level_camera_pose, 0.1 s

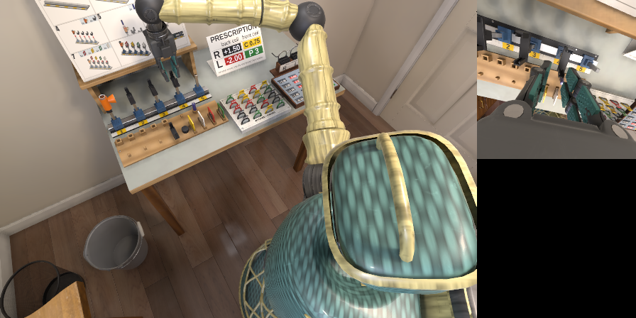R -262 642 761, 0 100 0, 87 0 50, 30. Base. Camera 817, -1 86 51, 100 1 0
R435660440500600500587500550030 B500500500

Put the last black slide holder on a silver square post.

R435663429500600499587500550030
